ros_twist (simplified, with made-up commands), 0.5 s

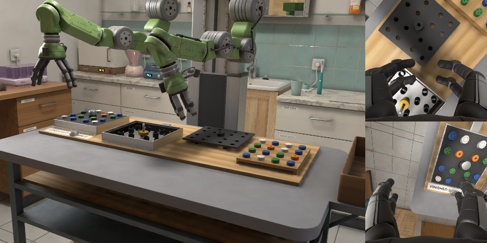R 582 -365 171, 0 0 -100, -26 97 0, 126, tips 18 -74 147, 18 74 147, -18 74 147, -18 -74 147. L 528 167 105, -23 28 -93, 78 63 0, 40, tips 18 28 130, 18 -28 131, -18 -28 131, -18 28 131. Base. Camera 1613 719 390, -86 -45 -24, -47 88 3

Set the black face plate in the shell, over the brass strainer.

right_twist: {linear: {x: -0.001, y: 0.000, z: 0.001}, angular: {x: 0.00, y: 0.00, z: 0.00}}
right_gripper: {position: 0.126}
right_thumb: {thumb_x: 0.000, thumb_y: 0.000, thumb_z: 0.000}
right_index: {index_x: 0.000, index_y: 0.000, index_z: 0.000}
right_middle: {middle_x: 0.000, middle_y: 0.000, middle_z: 0.000}
right_ring: {ring_x: 0.000, ring_y: 0.000, ring_z: 0.000}
left_twist: {linear: {x: -0.102, y: 0.117, z: 0.001}, angular: {x: 0.01, y: 0.00, z: -0.72}}
left_gripper: {position: 0.040}
left_thumb: {thumb_x: 0.000, thumb_y: 0.000, thumb_z: 0.000}
left_index: {index_x: 0.000, index_y: 0.000, index_z: 0.000}
left_middle: {middle_x: 0.000, middle_y: 0.000, middle_z: 0.000}
left_ring: {ring_x: 0.000, ring_y: 0.000, ring_z: 0.000}
cmd_vel: {linear: {x: 0.000, y: 0.000}, angular: {z: 0.000}}
